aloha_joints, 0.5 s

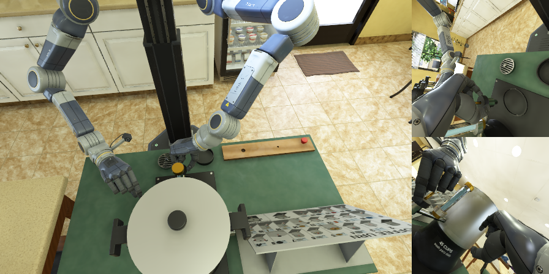R joints 63 43 -107 80 27 19 5, 569 -81 187, 68 41 -61, 39 50 77, 27, tips 15 18 124, 15 76 125, 6 43 74, -10 40 66, -22 39 60. L joints 29 93 -132 82 -14 31 47, 475 56 161, 36 -20 -91, 49 87 0, 14, tips 20 -26 123, 15 -66 125, 7 -45 63, -10 -43 56, -22 -41 51. Torso joints 649. Base. Camera 830 113 807, -59 4 -81, 10 100 -2
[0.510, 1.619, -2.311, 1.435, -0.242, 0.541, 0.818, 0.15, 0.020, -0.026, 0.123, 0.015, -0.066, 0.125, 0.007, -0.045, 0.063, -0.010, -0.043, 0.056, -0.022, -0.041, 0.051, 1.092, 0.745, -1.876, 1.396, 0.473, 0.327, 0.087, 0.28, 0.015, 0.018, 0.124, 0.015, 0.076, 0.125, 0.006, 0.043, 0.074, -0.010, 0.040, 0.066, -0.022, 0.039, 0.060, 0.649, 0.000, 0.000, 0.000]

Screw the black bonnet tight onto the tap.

[0.476, 1.595, -2.287, 1.322, -0.277, 0.715, 0.732, 0.00, 0.015, -0.036, 0.121, 0.018, -0.053, 0.122, 0.007, -0.045, 0.063, -0.010, -0.043, 0.056, -0.022, -0.042, 0.051, 1.089, 0.746, -1.875, 1.392, 0.474, 0.329, 0.089, 0.28, 0.015, 0.017, 0.124, 0.015, 0.076, 0.125, 0.006, 0.043, 0.073, -0.010, 0.040, 0.066, -0.022, 0.040, 0.059, 0.649, 0.000, 0.000, 0.000]
